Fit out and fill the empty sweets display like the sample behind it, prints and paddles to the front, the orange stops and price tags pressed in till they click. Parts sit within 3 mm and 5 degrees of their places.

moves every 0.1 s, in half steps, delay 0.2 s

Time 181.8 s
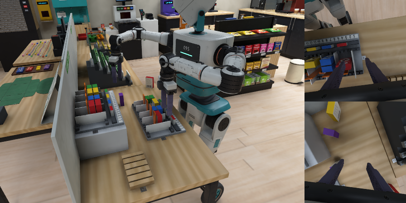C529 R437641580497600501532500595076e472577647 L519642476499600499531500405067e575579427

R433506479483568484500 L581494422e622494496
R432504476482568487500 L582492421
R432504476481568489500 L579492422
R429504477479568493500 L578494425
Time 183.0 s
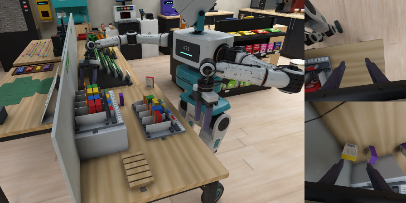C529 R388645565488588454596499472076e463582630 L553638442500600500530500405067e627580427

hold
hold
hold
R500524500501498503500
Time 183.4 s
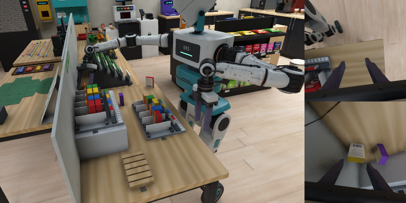C529 R383650564483587453594499465076e462585627 L553639442500600500530500405067e626580427

R501548498
R501550498500498500500
R500536500500498500481
R500520500500500500500
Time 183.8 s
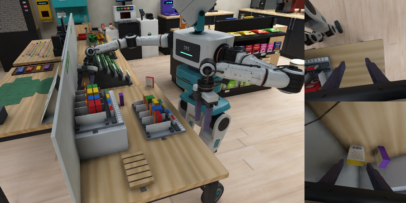C529 R383655564482587453594501466076e462587627 L553639442500600500531500405067e626580427

hold
hold
hold
hold
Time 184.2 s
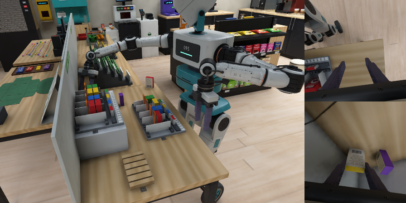C529 R383660564483587453594500466059e462589626 L553639442500600500531500405067e626580427

R500494500500500500497
R504466502
R511430500
R534406502
R561400506500498500500
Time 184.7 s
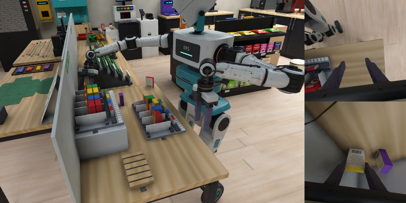C529 R383657564483587453594500466058e463588627 L553639442500600500531500405067e626580427

R589416507500492500500
R610438508498482499500
R624460507499460497500
R631476506501438498500e531494543
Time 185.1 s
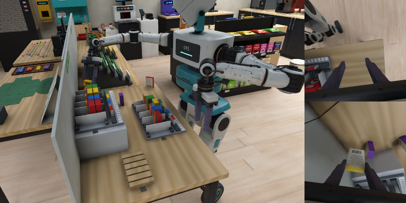C529 R396637564483587453595501468058e468580640 L553639442500600500531500405067e626580427

R629486501501426498500e518494523
R627490496499420497500e508498510
R624492488499418497500
R621490480501418498500
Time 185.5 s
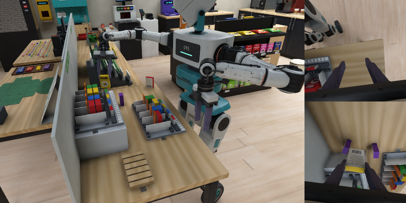C529 R424630566503587450600502508058e476579651 L553639442500600500531500405067e626580427

R617490469501418498500 L500500500
R610490460502420496500
R604490450502420496500
R596490442499420497500e454486411
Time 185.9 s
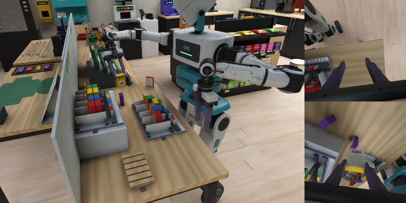C529 R450628562531587462577501564058e473578648 L553639442500600500531500405067e626580427

R586490436499422497500
R575488431500424500500
R570490426500428500500
R569492424500434500500
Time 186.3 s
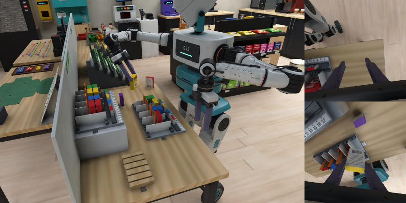C529 R471626549548587487526500597058e463576628 L553639442500600500531500405067e626580427

R571496416498450499500
R569502415498466499500
R553518436500484500500e509500421
R531532461
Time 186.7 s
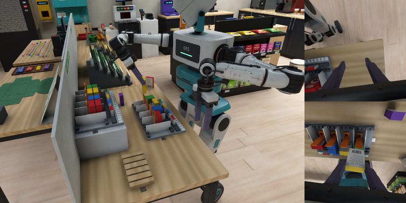C529 R487624532548587512477500597058e459575598 L553639442500600500531500405067e626580427

R512526483498502499500
hold
R501500498
hold
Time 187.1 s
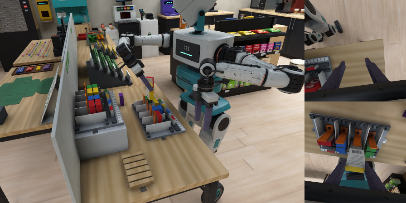C529 R495629522548586516469499595058e460576586 L553639442500600500531500405067e626580427

hold
hold
R499518502
R500538500
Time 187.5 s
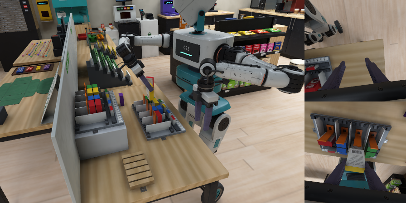C529 R495629522548587515469500595058e460576586 L553639442500600500531500405067e626580427

R500554500
R500564500
R500572500
R500570500
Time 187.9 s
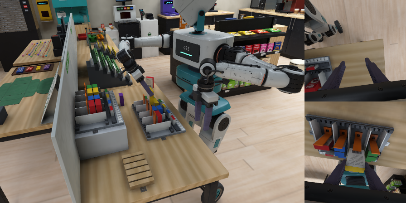C529 R495639522548586515469500595058e460580587 L553639442500600500531500405067e626580427

R500558500
R500544500e502514496
R500532500
R500522500
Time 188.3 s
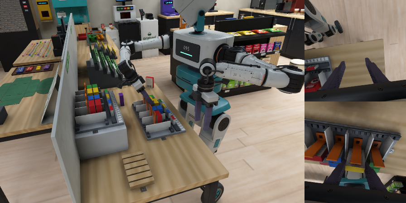C529 R495653522548586515470500595058e460587586 L553639442500600500531500405067e626580427

R500512500
hold
hold
R498502499500500500508
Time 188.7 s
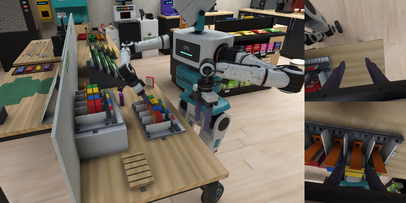C529 R495657522548586515470500595058e461589586 L553639442500600500531500405067e626580427

hold
hold
R500500500
R500480500
R500448500
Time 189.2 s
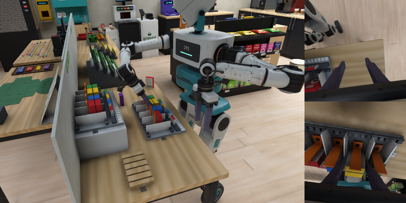C529 R495657522548586515469500595066e461589586 L553639442500600500531500405067e627580427

R500432509
R501438527500504500500
R502458554501516498500
R504480583500532496500
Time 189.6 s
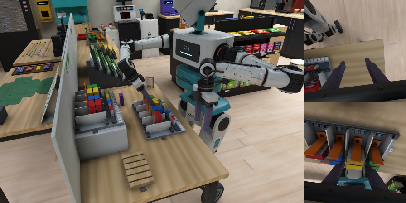C529 R495648523548587515470500595066e460585587 L553639442500600500531500405067e627580427

R504494594501548494510
R504500589501558494500e520496656
R505502581501562494500
R504502579501564492500
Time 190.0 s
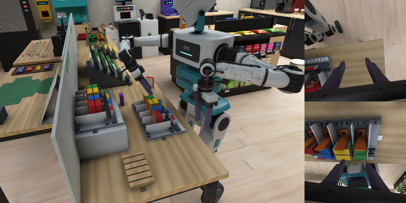C529 R496642539551586503493501600066e459583612 L553639442500600500531500405067e627580427

R500502579499564493500
R498502578498564495500
R497502580499564493500
R494502581497564492500
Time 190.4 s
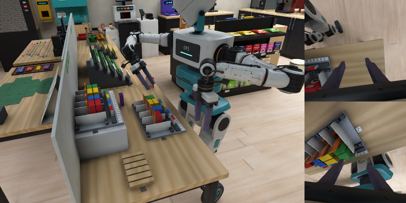C529 R496642556550583477541501591076e472583647 L553639442500600500531500405067e627580427

R494502583495566496500
R495502585497566497500e684482578
R492502586497566497500e696484553
R489502587495568498500e700484520
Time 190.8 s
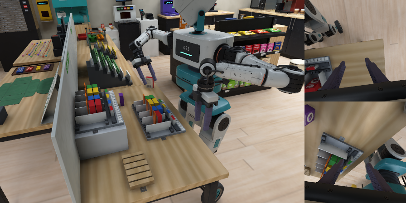C529 R495643574535580452580501560076e505580674 L553639442500600500531500405067e627580427

R492502576495558498500e666486496
R497502547498534499500
R496500523500516500500
R494502517501510498500
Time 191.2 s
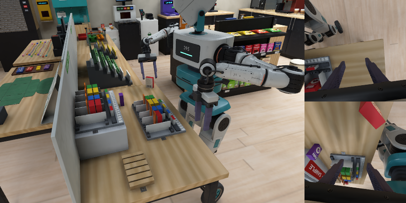C529 R494643592509577437599500515076e547577679 L553639442500600500531500405067e626580427

R497502516501510498500
R499500517500512500500
R497500516500512500500
R498500514500512500500
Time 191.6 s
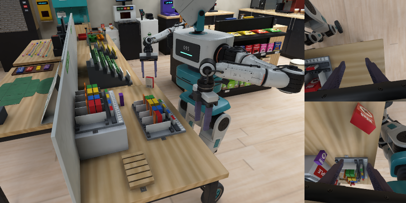C529 R493643597503577436600500504076e554576678 L553639442500600500531500405067e626580427

R498502514498512499500
R499502517498510499500
R501498513497510501500e514462489
R502494510496510500500e494394484
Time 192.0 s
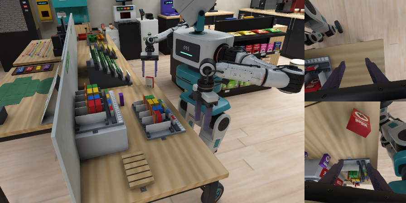C529 R493643600496576436600500494076e561575676 L553639442500600500531500405067e626580427

R501498513498510499500e463352475
R501500513498510499500e438348461
R498500514497510501500e418358448
R496506523500510500500e404378441
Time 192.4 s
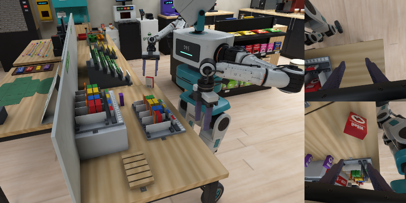C529 R493643603492575434599499487076e559555672 L553639442500600500531500405067e626579427

R499506522501508498500e403406439
R496504523500510500500e406430440
R494502524501510503500e427456454
R495502522501510503500e453476472
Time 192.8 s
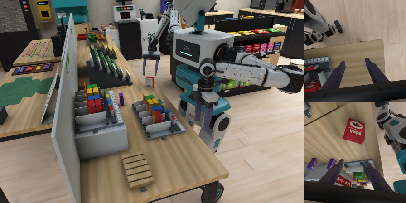C529 R493643607488575435598499480076e539529660 L553639442500600500531500405067e626580427

R498502519499510502500e471488482
R498502519497508501500e486496492
R498500519497508501500e496500498
R498500519500510500500e502500501
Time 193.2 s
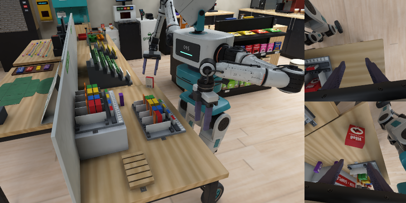C529 R492644612482575437596500472076e527522652 L553639442500600500531500405067e626579427

R500502520500510500500e505500502
R499510522500508500500
R499526532500508500500
R499532537498508499500
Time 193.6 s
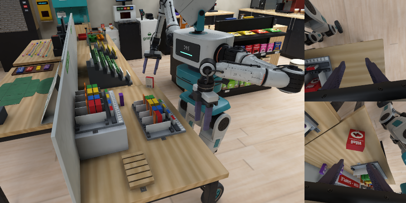C529 R491644617477575438594500466076e527522652 L553639442500600500531500405067e626579427

R501520522
hold
hold
hold
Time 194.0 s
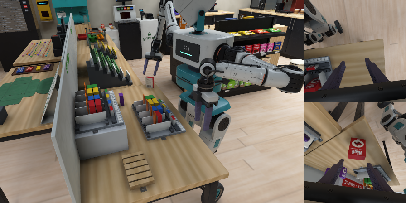C529 R491649623474574438592499461076e527527657 L553638442500600500531500405067e627580427

R498524499502498501500
R499546497
R499548497e508548541
R500536500500500500480e516540533
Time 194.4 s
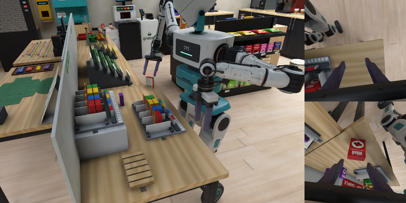C529 R491651623474575438592500462076e527528659 L553639442500600500531500405067e627580427

R500520500e510522518
hold
R500500500
hold
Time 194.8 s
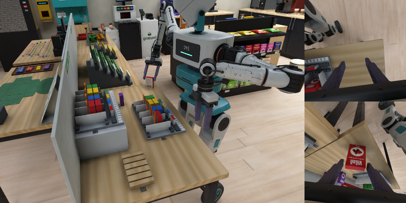C529 R491659622474574438592500462076e528537666 L553639442500600500531500405067e627580427

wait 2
R500500500500500500497
R499496497
R493476486500498500500
R484458467500494500500
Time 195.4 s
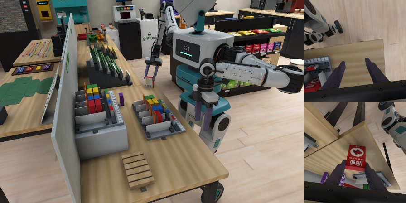C529 R491660622474574438592500462058e528537666 L553639442500600500531500405067e626580427

R472460430500484500500
R459474401500476500500
R452484386500470500500
R451488386497466501500e410512481
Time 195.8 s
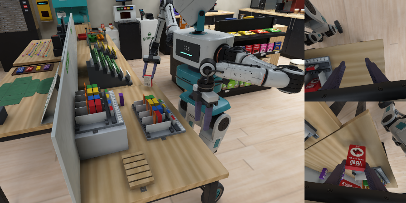C529 R488653614478575437595500468058e526531661 L553639442500600500531500405067e626580427

R452490386497466501500e408520480
R453490389499468502500e416530482
R452492393499472502500e418536478
R452498397497474501500e417544476
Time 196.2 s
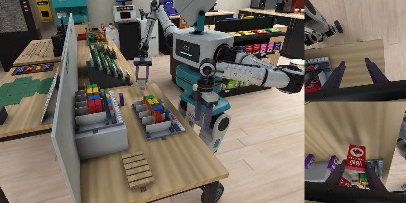C529 R477650589495575434600499492058e508533657 L553639442500600500531500405067e626580427

R462514419497484501500e429550481
R474530451497494501500
R487526476
hold
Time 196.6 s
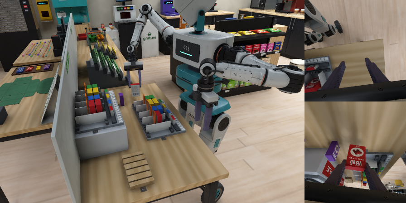C529 R468650567508575434599499512058e490542651 L553639442500600500531500405067e627579427

hold
hold
R500514500
R500528500502500501500
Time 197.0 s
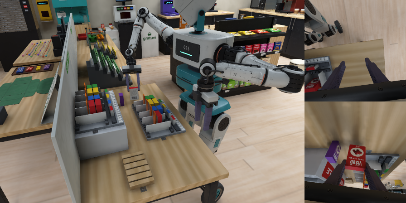C529 R466654564508574433599500512058e486546650 L553639442500600500531500405067e627579427

R498530499
R500522500
hold
R500502500
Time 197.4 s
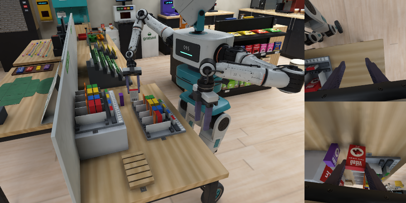C529 R466658564508575434599500512058e483549650 L553639442500600500531500405067e627579427

hold
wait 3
R500498500
R500494500502500501500
R502488501
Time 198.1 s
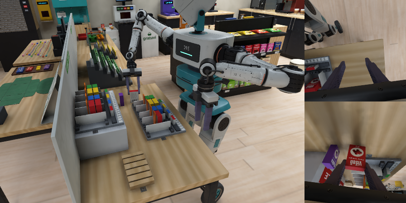C529 R466660564508575434599500512058e483551651 L553639442500600500531500405067e627579427

R504484500504502500500e508482497
R506482501504502500500e511478496
R506480501506500501500e511476494
R509478500506500501500e512474492
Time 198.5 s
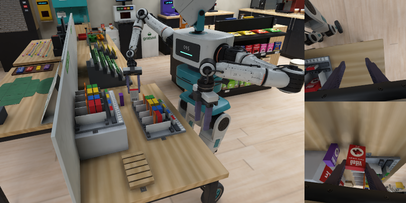C529 R467657564507576436599500511058e484548650 L553638442500600500531500405067e627579427

R510478498506500501500e514474493
R513480499506500501500e516476494
R513478499506500501500e515476496
R516478498507500499500e514478498
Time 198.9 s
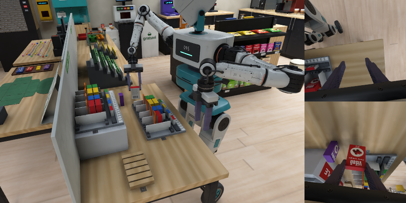C529 R469652564506579440599500511058e487542648 L553639442500600500531500405067e626580427

R518482499509498500500e513484499
R518484499508498501500e514488502
R519484497506498501500e515494507
R519484497506496501500e512500512
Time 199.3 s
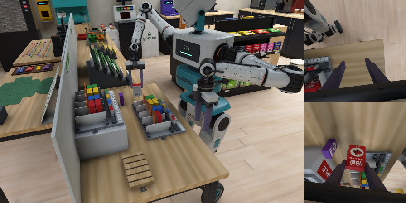C529 R473648564507583445599500512058e490537648 L553639442500600500531500405067e626579427

R519486497506496501500e510508518
R519488497508496501500e506520525
R521490498509496500500e503536532
R521490498507496499500e500556544
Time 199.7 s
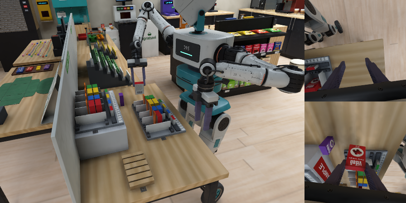C529 R477645564507586449599500514058e493537650 L553639442500600500531500405067e626579427

R520492500506496501500e498578549
R515494500505496502500e495592546
R512496499506496501500e487598534
R510498498e489600526
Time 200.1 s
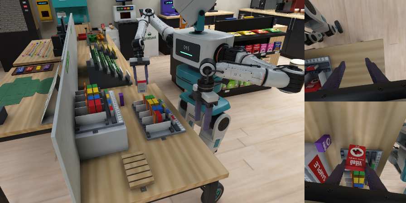C529 R481643563508589454598500518058e493549659 L553639442500600500531500405067e627579427

R508498501504498502500e495600522
R505498502504498502500e494606513 Le500500500
R505498502e492608499
R506500501503498499500e493576492
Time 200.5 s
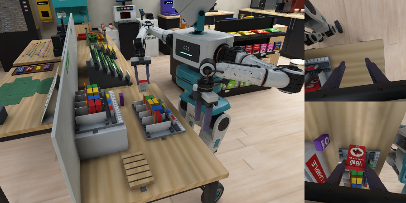C529 R483642563508590457598500520058e491571665 L553639442500600500531500405067e627580427

R509498500504498500500e491536491
R509498500505498502500e489512491
R511500500505496502500e487504490
R511498500504496500500e489506491
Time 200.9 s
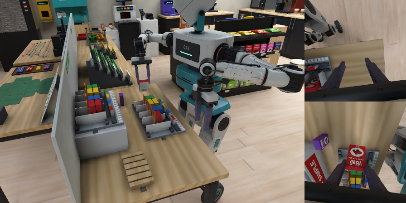C529 R485641563509591460598500521058e490587665 L553638442500600500531500405067e626579427

R511498500506496501500e484510486
R511500500506496501500e483508484
R509498500506494501500e481502483
R508500501509494500500e479500484
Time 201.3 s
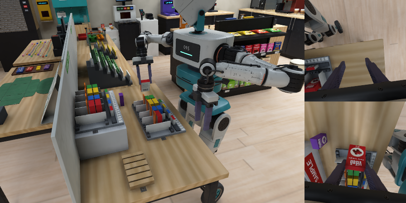C529 R487641563509593464597500524058e487589662 L553639442500600500531500405067e627579427

R505500502508496501500e480500480
R505502502510496502500e479502479
R505502504510496502500e479494478
R504504506510496502500e482490481
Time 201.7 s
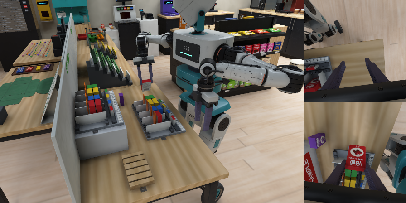C529 R489641564509595470596499527058e483589658 L553639442500600500531500405067e626580427

R500504509511496505500e482488481
R496504509511498505500e484486486
R491502511511502505500e487482490
R483502512511504505500e489480491
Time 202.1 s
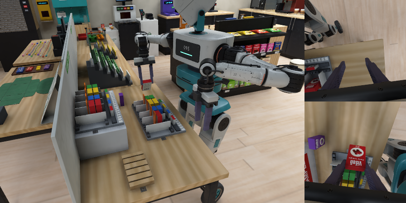C529 R489642565507597479595499530058e478587654 L553639442500600500531500405067e626579427

R474498514512504503500e490482489
R467496514512506503500e491486491
R466492513512508503500e492484490 Le499498502
R464490512510508502500e493482492
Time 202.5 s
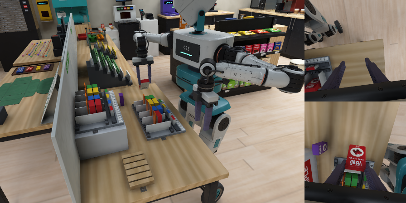C529 R485642568504599487596500527058e476583652 L553639442500600500531500405067e627579427

R462486511507508503500e496482494 Le499496502
R464484512507510503500e498484495
R467484509508510501500e495484496
R470484508506508501500e496486494
